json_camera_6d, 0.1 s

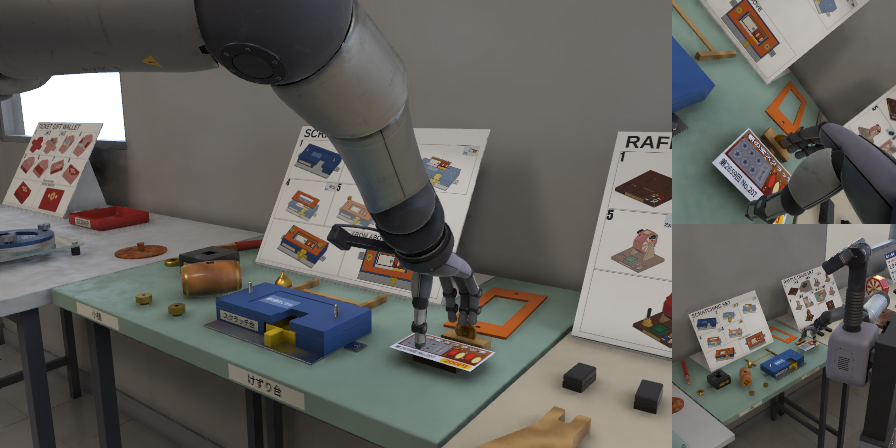R 124 123 711, 4 97 24, 64 -21 74, 72, tips 12 -3 104, 17 82 105, 3 82 106, -10 83 102. Base. Camera 315, -2 -98 -20
{"arm": {"position": [0.124, 0.123, 0.711], "rotation": [-0.766, -0.121, 0.631, 0.641, -0.212, 0.737], "gripper": 0.072, "thumb": [0.012, -0.003, 0.104], "index": [0.017, 0.082, 0.105], "middle": [0.003, 0.082, 0.106], "ring": [-0.010, 0.083, 0.102]}, "base": [0.000, 0.000, 0.000]}

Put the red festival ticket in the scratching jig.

{"arm": {"position": [0.126, 0.148, 0.716], "rotation": [-0.766, -0.122, 0.631, 0.641, -0.211, 0.738], "gripper": 0.072, "thumb": [0.013, -0.004, 0.105], "index": [0.017, 0.082, 0.106], "middle": [0.003, 0.083, 0.106], "ring": [-0.010, 0.083, 0.102]}, "base": [0.000, 0.000, 0.000]}
